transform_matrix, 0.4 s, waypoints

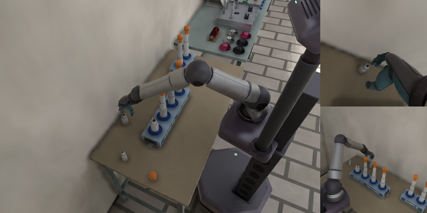R 631 318 886, -1 0 -100, 100 -1 -1, 57, tips 15 11 124, 24 83 126, 6 83 125, -10 40 66, -22 39 60. Base. Camera -74 784 1884, 44 -47 -77, -77 -64 -6
matrix: 0.011 1.000 -0.009 0.631 1.000 -0.011 0.001 0.318 0.001 -0.009 -1.000 0.886; gripper: 0.057; thumb: 0.015 0.011 0.124; index: 0.024 0.083 0.126; middle: 0.006 0.083 0.125; ring: -0.010 0.040 0.066; little: -0.022 0.039 0.060
base: 0.000 0.000 0.000

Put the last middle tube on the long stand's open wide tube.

matrix: 0.147 0.989 -0.002 0.672 0.989 -0.147 0.005 0.326 0.005 -0.003 -1.000 0.852; gripper: 0.058; thumb: 0.015 0.010 0.124; ring: -0.010 0.040 0.065; little: -0.021 0.039 0.059
